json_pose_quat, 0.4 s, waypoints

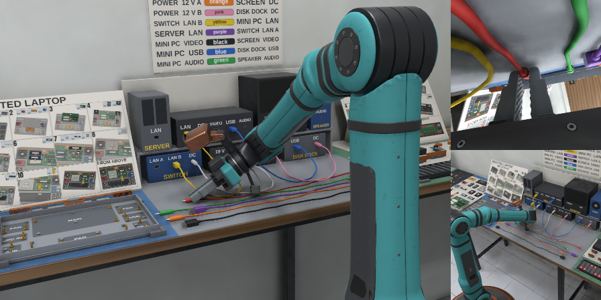R 624 91 16, 20 81 -55, -97 24 0, 10. Camera -426 499 415, 88 -42 -24, -44 -90 -4
{"arm": {"position": [0.624, 0.091, 0.016], "rotation": [0.372, -0.541, 0.696, 0.291], "gripper": 0.010}}

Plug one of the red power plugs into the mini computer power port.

{"arm": {"position": [0.625, 0.091, 0.062], "rotation": [0.372, -0.541, 0.697, 0.288], "gripper": 0.000}}
